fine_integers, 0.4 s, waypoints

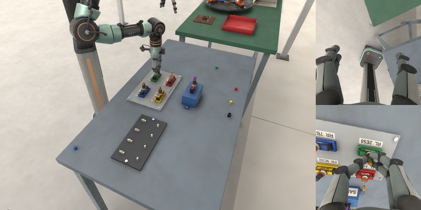R 221 -291 886, 0 -1 -100, 54 84 -1, 2, tips 0 -10 145, 12 11 146, -12 8 146. L 509 258 994, 0 0 -100, 31 -95 0, 126, tips 0 75 145, 12 -74 147, -12 -74 147. Base. Camera -73 -1148 1512, 24 67 -70, 94 -34 0
22075,-29132,88635,8742,30141,-136,179,0,-961,14506,1151,1078,14613,-1152,779,14611,50887,25819,99417,31014,5002,51,12610,0,7512,14546,1151,-7407,14654,-1152,-7407,14654,0,0,0

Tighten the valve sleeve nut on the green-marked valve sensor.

22000,-28973,88674,21289,23049,-129,0,0,0,14100,1151,285,14316,-1151,101,14328,50883,25822,99419,31019,5001,41,12610,0,7516,14544,1152,-7410,14652,-1151,-7409,14652,-7,-8,1
